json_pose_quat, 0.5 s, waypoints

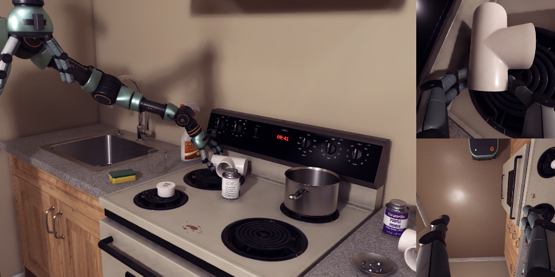R 639 3 478, 0 0 -100, 0 100 0, 126, tips 0 -75 146, 12 74 147, -12 74 147. L 459 806 58, 35 44 -82, 35 -88 -32, 63, tips 0 44 145, 12 -36 146, -12 -36 146. Camera 1486 -382 584, -65 72 -26, 74 67 1
{"right": {"position": [0.639, 0.003, 0.478], "rotation": [0.002, 0.000, -1.000, 0.001], "gripper": 0.126, "thumb": [0.000, -0.075, 0.146], "index": [0.012, 0.074, 0.147], "middle": [-0.012, 0.074, 0.147]}, "left": {"position": [0.459, 0.806, 0.058], "rotation": [0.203, -0.945, -0.139, -0.217], "gripper": 0.063, "thumb": [0.000, 0.044, 0.145], "index": [0.012, -0.036, 0.146], "middle": [-0.012, -0.036, 0.146]}}

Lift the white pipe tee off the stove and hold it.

{"right": {"position": [0.639, 0.008, 0.461], "rotation": [0.027, 0.013, -0.998, -0.054], "gripper": 0.101, "thumb": [0.000, -0.060, 0.145], "index": [0.012, 0.056, 0.146], "middle": [-0.012, 0.056, 0.146]}, "left": {"position": [0.457, 0.786, 0.125], "gripper": 0.049, "thumb": [0.000, 0.009, 0.136], "index": [0.012, -0.005, 0.138], "middle": [-0.012, -0.009, 0.139]}}
